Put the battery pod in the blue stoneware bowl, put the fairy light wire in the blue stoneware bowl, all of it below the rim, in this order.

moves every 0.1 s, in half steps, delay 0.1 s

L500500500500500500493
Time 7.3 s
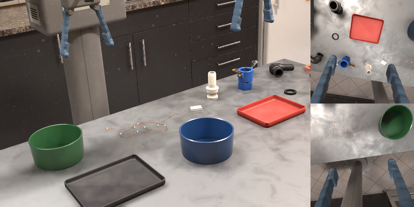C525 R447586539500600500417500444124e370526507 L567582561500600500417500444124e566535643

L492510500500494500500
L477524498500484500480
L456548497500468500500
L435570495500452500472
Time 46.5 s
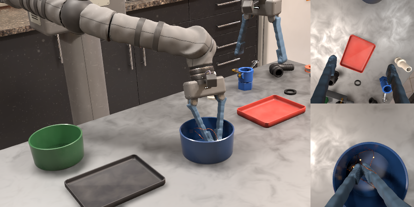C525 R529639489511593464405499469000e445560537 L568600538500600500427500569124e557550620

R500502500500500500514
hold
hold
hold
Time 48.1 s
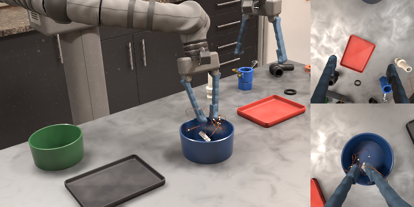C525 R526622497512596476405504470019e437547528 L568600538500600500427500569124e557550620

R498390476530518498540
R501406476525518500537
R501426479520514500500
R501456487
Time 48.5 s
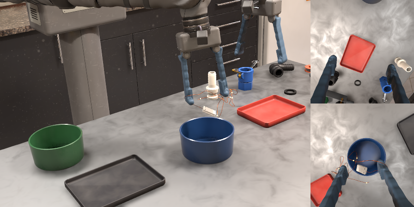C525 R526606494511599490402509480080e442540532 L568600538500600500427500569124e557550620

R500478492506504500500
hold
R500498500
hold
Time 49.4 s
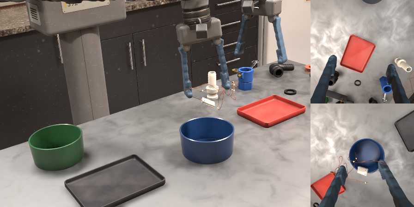C525 R526603493511599492402509482080e444539534 L568600538500600500427500569124e557550620

R476556485501502504500
R474566483501502504494
R477570486
R483568489501500501490
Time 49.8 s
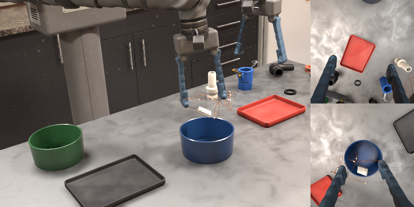C525 R523611490509599493402507483080e442544532 L568600538500600500427500569124e557550620

R491558494501500501490
R497544497500500500490
R503532500499500499490
R504524499497500497490
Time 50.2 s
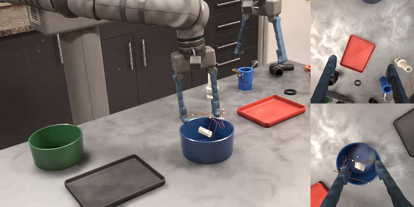C525 R521620490508599494402507483060e442548532 L568600538500600500427500569124e557550620

R507520498497500497490
R508518500497500497497
hold
hold
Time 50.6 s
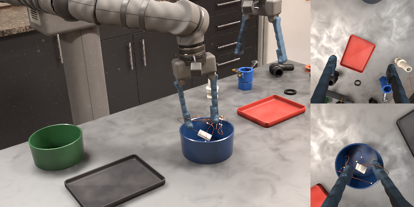C525 R522624489509599492402508483050e442550533 L568600538500600500427500569124e557550620

hold
hold
hold
hold
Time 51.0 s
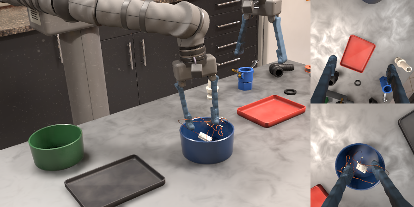C525 R522624489510599492402508483047e442550532 L568600538500600500427500569124e557550620

R503502500501496493500 L491504486492502509491
R503502500504492487500 L481510471482502516480
R506504500504488482500e447518454 L472518457474504525500
R504502501505486480500 L467520448468504527469
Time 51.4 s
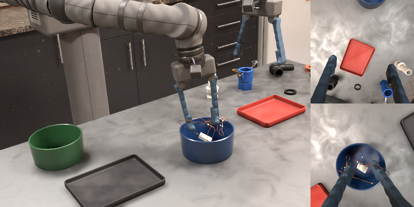C525 R523625489515599494403514480047e437551528 L566601535493600493428500569124e557553620

R507502501507486479500 L464520445467504529500
R506500500507486479500 L462520444465504530473
R504502501507486479500 L462520444465504530500
R504502501505486480500 L462520444465506530489
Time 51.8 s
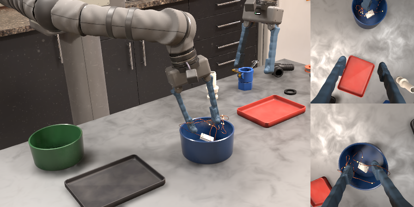C525 R524625490527596499407525473047e429554523 L560605526477594475430501571081e556560622

R506500503507488479500 L464520443465506530500
R504502501505488480500 L465520444465504530489
R506500500507486479500 L465518447465504530500
R506500500505486480500 L465518450464504529491
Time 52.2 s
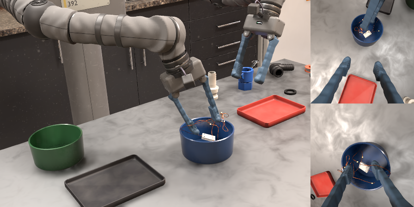C525 R524625490537593504413536467047e423558519 L554608517460582459432503573059e554569621

R506502500507486479500 L467516451465504527500
R504502501505488480500 L468518455468502527496
R503500500 L464520454468502527500
R501500501503496491500 L458526451469504526497
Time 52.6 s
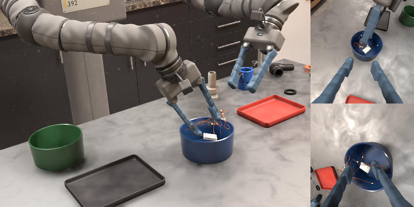C525 R525625490546588509420546463047e419562518 L548611509448566447433506574045e550577620

L460526455471504525500
L465524464476502522500
L477516478483500514500
L490508487
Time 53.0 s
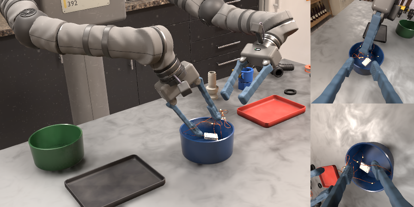C525 R525625490548587510421548462047e418562518 L542614503439551439433508574042e544582617

hold
hold
hold
L490506490
L480514483500500500497
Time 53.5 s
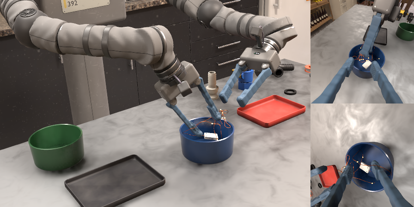C525 R525625490548587510421548462047e418562517 L542615502439550438433508573042e543583616

L471520475
L470524474500502500496
L473524474
L474520475500500500500
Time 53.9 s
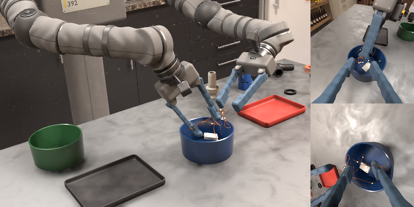C525 R525625490548587510421548462047e418562518 L538618498438549439433508574038e540583612

L481514482
L490508490
hold
hold
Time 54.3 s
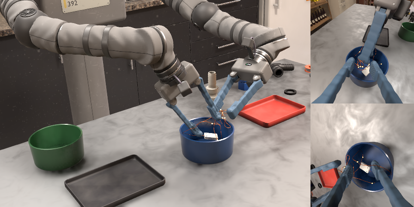C525 R525625490548587510421548462047e418562518 L535620496438549439433508574038e538584610

hold
L500500500500500500462
hold
hold
hold
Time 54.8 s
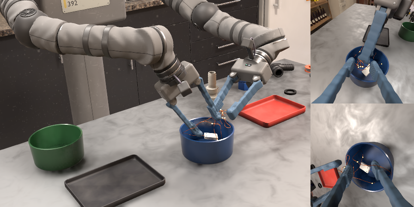C525 R525625490548587510421548462047e418562517 L535620496439549439433508574031e538584610

hold
hold
hold
hold
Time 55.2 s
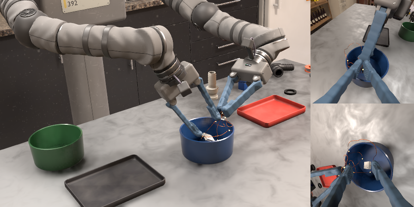C525 R525625490548587510421548462047e418562517 L535620496439549439433508574000e538584610

hold
hold
hold
hold
